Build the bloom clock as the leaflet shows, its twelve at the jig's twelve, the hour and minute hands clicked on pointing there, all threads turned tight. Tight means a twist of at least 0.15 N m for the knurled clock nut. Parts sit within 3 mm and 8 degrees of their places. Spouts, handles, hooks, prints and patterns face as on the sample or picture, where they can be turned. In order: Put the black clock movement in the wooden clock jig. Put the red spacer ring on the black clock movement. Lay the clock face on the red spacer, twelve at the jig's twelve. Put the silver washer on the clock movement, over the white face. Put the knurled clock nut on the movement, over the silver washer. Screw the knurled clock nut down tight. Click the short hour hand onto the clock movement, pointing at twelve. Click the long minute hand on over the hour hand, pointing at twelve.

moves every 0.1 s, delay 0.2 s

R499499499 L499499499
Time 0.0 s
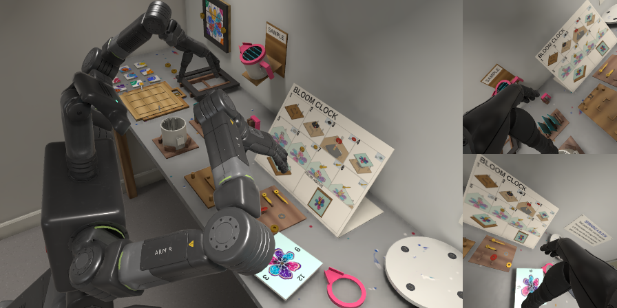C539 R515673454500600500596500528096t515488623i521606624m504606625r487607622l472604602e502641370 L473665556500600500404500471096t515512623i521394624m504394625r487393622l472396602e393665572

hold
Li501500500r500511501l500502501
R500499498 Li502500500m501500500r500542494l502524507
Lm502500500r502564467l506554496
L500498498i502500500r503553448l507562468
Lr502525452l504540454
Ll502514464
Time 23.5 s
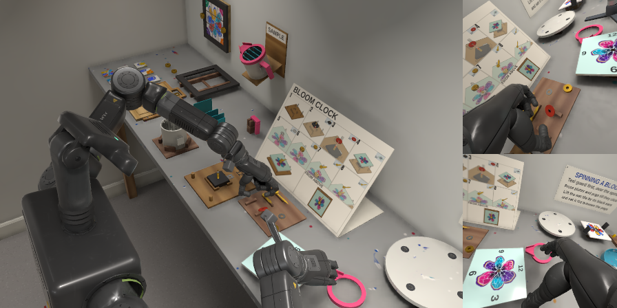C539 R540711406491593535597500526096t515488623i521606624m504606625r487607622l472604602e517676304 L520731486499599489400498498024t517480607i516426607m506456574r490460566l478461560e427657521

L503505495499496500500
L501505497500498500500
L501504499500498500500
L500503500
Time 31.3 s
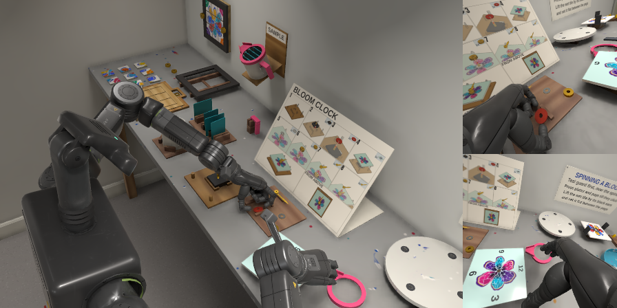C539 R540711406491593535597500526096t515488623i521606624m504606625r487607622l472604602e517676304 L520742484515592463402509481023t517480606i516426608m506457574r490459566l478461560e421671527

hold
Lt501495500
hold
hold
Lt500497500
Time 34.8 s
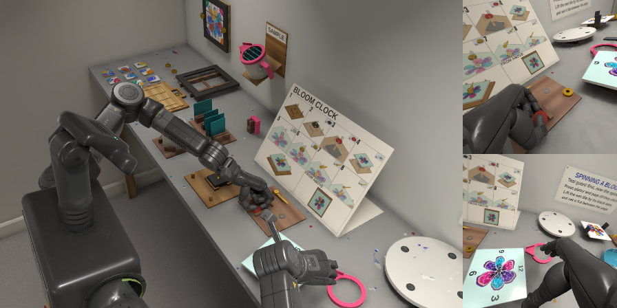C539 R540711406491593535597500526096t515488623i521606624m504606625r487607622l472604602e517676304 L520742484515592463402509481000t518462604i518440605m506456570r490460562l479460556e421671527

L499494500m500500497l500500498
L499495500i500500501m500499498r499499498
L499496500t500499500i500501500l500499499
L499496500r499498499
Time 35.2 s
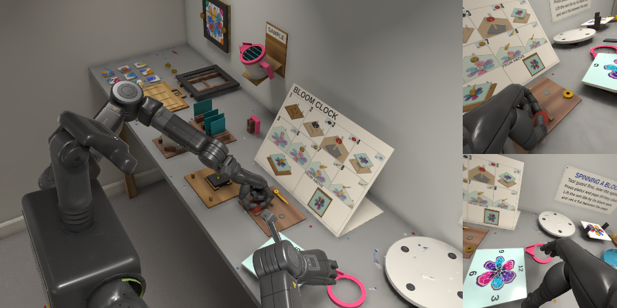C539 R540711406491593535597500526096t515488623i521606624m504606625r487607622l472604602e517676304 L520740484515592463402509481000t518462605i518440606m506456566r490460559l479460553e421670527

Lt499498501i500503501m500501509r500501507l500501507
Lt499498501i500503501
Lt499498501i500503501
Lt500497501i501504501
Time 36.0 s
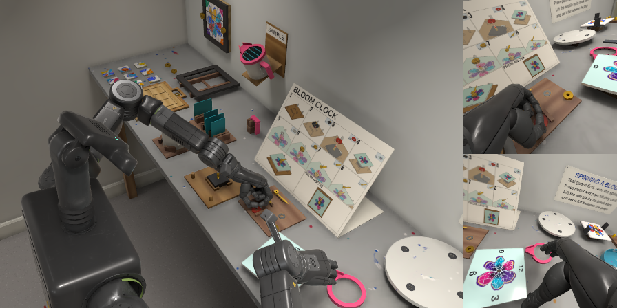C539 R540711406491593535597500526096t515488623i521606624m504606625r487607622l472604602e517676304 L520739484515592463402509481000t517458607i519446609m506457574r490460566l478461560e421669527

L499499500501499500500r500500497l501500497
L499499500502498501500m500500497r500500497
L498499500504496502500m500500497r500500497l500500498
L497499500506494503500r500499498l500499498
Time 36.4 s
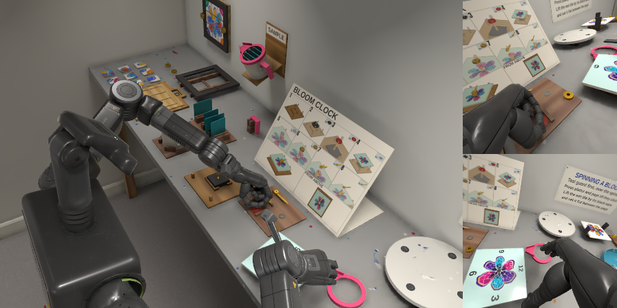C539 R540711406491593535597500526096t515488623i521606624m504606625r487607622l472604602e517676304 L520739484515592465402508480000t517458606i519447608m507457572r490460563l479461557e421669527

L497499500509492504500m500500498
L497500500511490506500r500499499
L498500501512488507500
L498500500512487507500
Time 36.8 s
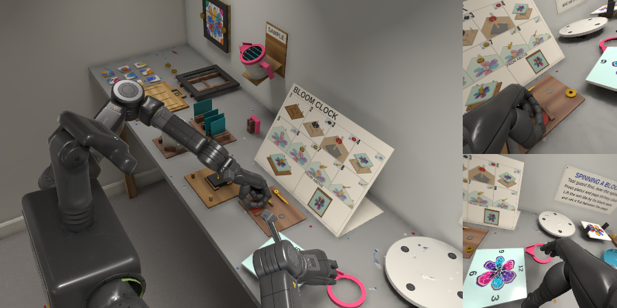C539 R540711406491593535597500526096t515488623i521606624m504606625r487607622l472604602e517676304 L519739485513597477405505470000t517458606i519447608m507457569r490459561l479460555e424668526

L498501500511488507500
L498501500509490507500
L499502500507492506500
L499502500506494505500e516491489
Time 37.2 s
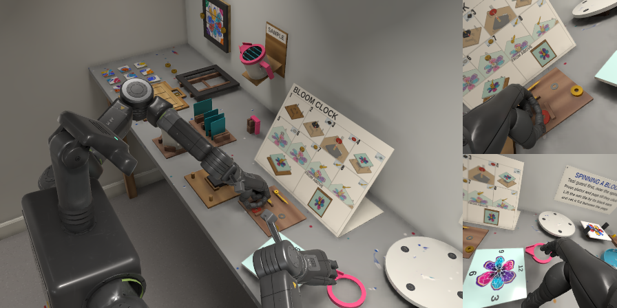C539 R540711406491593535597500526096t515488623i521606624m504606625r487607622l472604602e517676304 L518740486505600494411502455000t517458606i519447608m507457569r490459561l479460555e432665521

L499503500504496503500
L499503500502498502500
L499503499501499501500
L499503500
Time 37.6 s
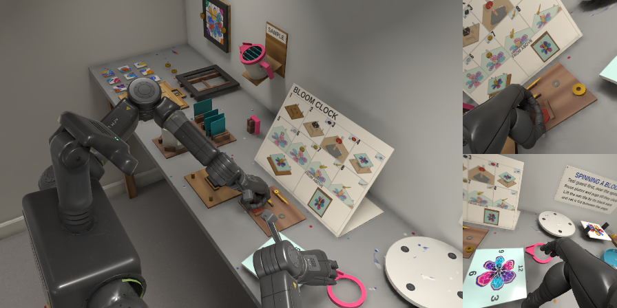C539 R540711406491593535597500526096t515488623i521606624m504606625r487607622l472604602e518676304 L518742486500600500414500449000t517458606i519447608m507457569r490459561l479460555e437663518

L499502500
L498501500
L497500500
L495500500
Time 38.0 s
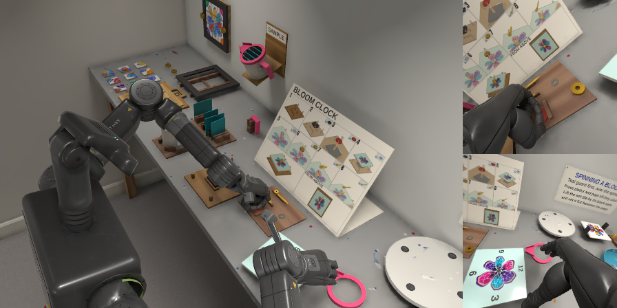C539 R540711406491593535597500526096t515488623i521606624m504606625r487607622l472604602e517676304 L518743485500600500414500449000t517458606i519447607m507457569r490459561l479460555e438663518

L494500499
L493500499
L493500499
L493500499
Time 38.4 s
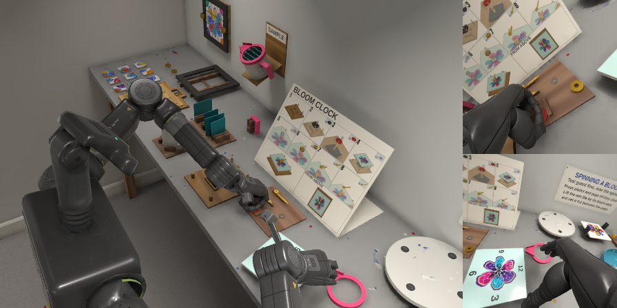C539 R540711406491593535597500526096t515488623i521606624m504606625r487607622l472604602e517676304 L516743485500600500414500449000t517458606i519447607m507457569r490459561l479460555e437663518

L494500499
L495500499
L496500499i500501500
hold
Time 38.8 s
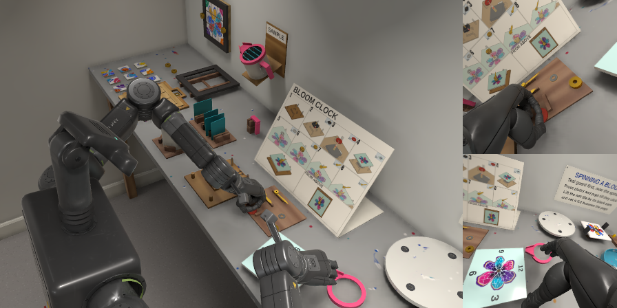C539 R540711406491593535597500526096t515488623i521606624m504606625r487607622l472604602e517676304 L514743485500600500414500449000t517458606i519447607m507457569r490459561l479460555e436663519

L498497500
L499495500t500499499
L499495500
L499496500
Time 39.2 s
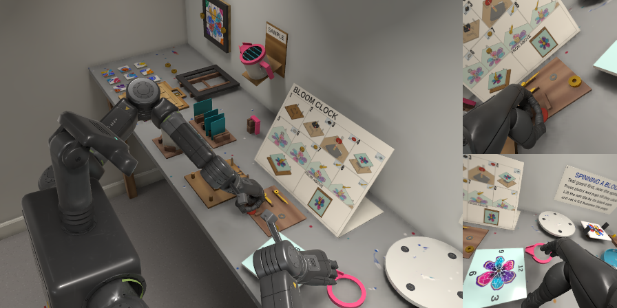C539 R540711406491593535597500526096t515488623i521606624m504606625r487607622l472604602e518676304 L514742484500600500414500449000t517458606i519447608m507457569r490459561l479460555e436663519

L499497500
hold
hold
hold
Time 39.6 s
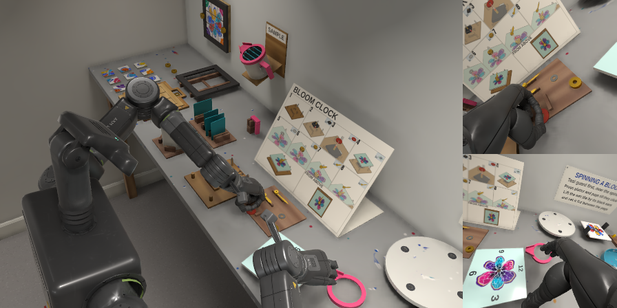C539 R540711406491593535597500526096t515488623i521606624m504606625r487607622l472604602e517676304 L514741484500600500414500449000t517459605i519447608m507457569r490459561l479460555e436663519

L498497500498499499500t501500500i500499499
L498495500497499498500t500509502i499491501m500500502r500500502l500500501
L498494500496498498500t499517502i498482500m500501503r500501504l500500502
L498495499496498498500t499520501i498481500m500501504r500501505
L498495499495498498500t499514500m499500504r500501503l500500502
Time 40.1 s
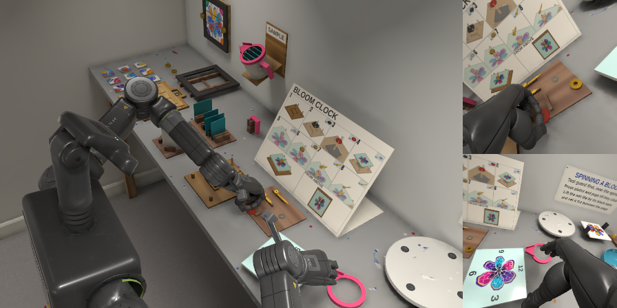C539 R540711406491593535597500526096t515488623i521606624m504606625r487607622l472604602e517676304 L514740484502600497415500448003t517466607i518439608m507457570r490459562l479460556e434663520

L498495499495498498500t500508501r500500502
L498495500496498498500t500503499
L498496499t500501499l500501501
L499497500499499499500
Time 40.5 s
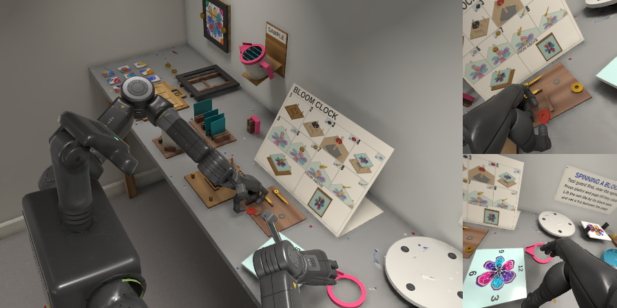C539 R540711406491593535597500526096t515488623i521606624m504606625r487607622l472604602e517676304 L513738483505599491416499445024t517480608i517426608m506457574r490460566l478460558e431663521

L499498500
L499498500499500500500l501500501
hold
hold
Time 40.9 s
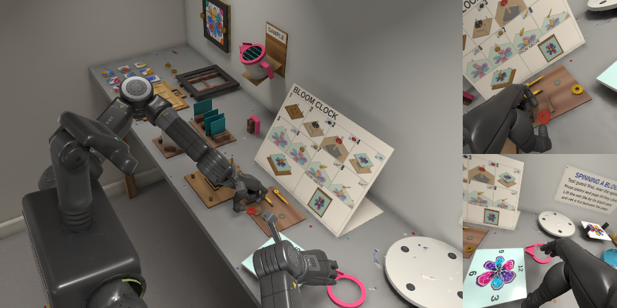C539 R540711406491593535597500526096t515488623i521606624m504606625r487607622l472604602e518676304 L513738483505599489417498445024t516480606i517426608m506457574r490460566l478461559e431664522

hold
L500504502
L502509503e504504499
L501514502e505506499
L500513501e504505499
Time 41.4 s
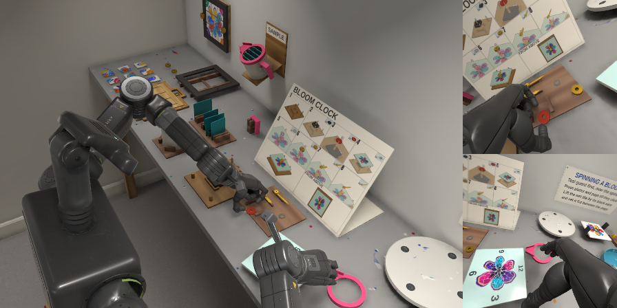C539 R540711406491593535597500526096t515488623i521606624m504606625r487607622l472604602e518676304 L514739484505599489417498445024t516480606i517426608m506457574r490460566l479461560e431664522

L499509500
L499505500
hold
hold
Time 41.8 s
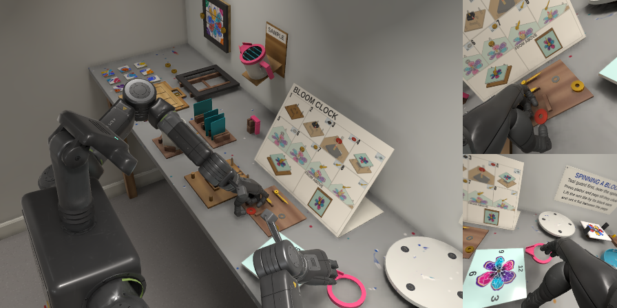C539 R540711406491593535597500526096t515488623i521606624m504606625r487607622l472604602e517676304 L514743484505599489417498445024t516480606i517426607m506457574r490460566l479461560e433666521

hold
L498499500t500496500i500504501
L498498500i500504501
Li500504501
Lt501497500i501505500
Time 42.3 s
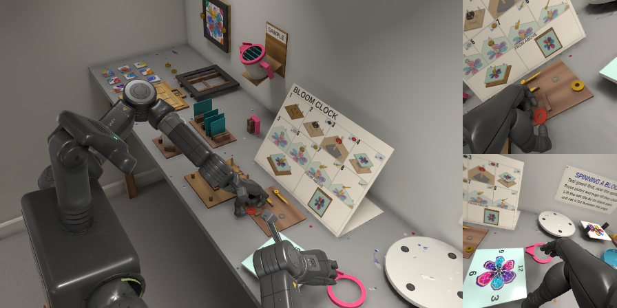C539 R540711406491593535597500526096t515488623i521606624m504606625r487607622l472604602e517676304 L514743484505599489417498445021t516479606i517427607m506457574r490460566l479461560e432666521

L499497500i501505500
L499495500t501498500i501505500
L499493500t500498500i500505500
L499493500t500497500i500505500
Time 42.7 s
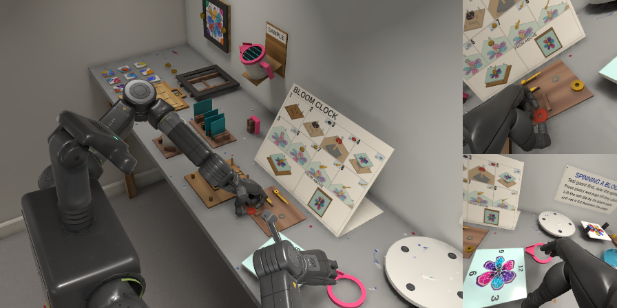C539 R540711406491593535597500526096t515488623i521606624m504606625r487607622l472604602e517676304 L514743484505599489417498445015t517475606i518433608m506457574r490460566l479461560e432666521

L499494500t500497500i500505500
L499495500t500496500i500505500
L499496500t500496500i500505500
L499497500t500496500i501505500
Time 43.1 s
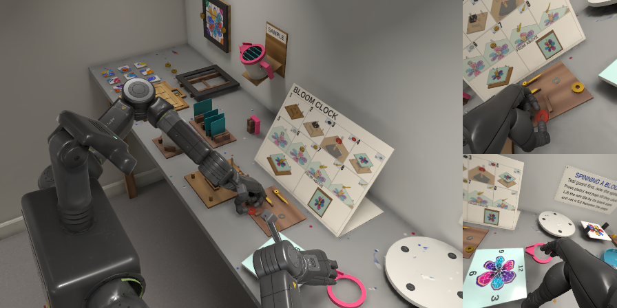C539 R540711406491593535597500526096t515488623i521606624m504606625r487607622l472604602e517676304 L514741484505599489417498445008t517471606i518439608m506457574r490460566l479461560e432665521

Lt500497500i501505500
Lt500497500i501505500
Lt500497500i500505500
Lt500496500i500504500
